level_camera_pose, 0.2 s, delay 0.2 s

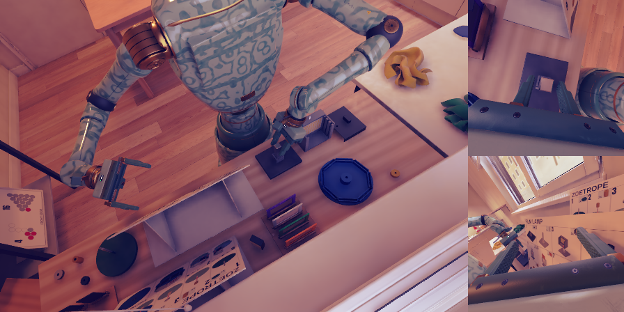R -374 609 289, 97 7 -24, -25 23 -94, 110. L 23 788 486, -41 88 -22, -46 0 89, 42. Base. Camera 1609, -15 85 50, 99 17 0
R406652322597507476475523406110 L506697372459588478454500589042 B500500500

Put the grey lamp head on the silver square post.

L515687373460589478451500587042
